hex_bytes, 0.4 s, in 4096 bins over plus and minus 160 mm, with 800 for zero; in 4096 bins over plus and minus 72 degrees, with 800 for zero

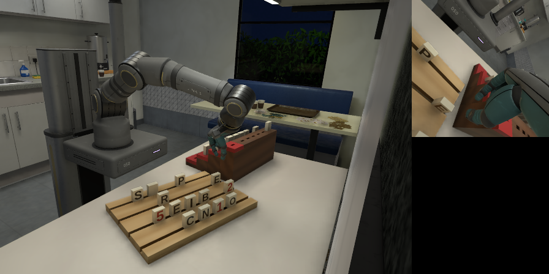R 53 309 741, 18 98 11, -55 0 84, 10, tips 12 23 104, 13 56 105, 5 36 62. Base. Camera 1274, 1 32 95, 100 -4 0

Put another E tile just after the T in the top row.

87B7EF8F97EB7F97ADE06800800800800800800800800800800800800
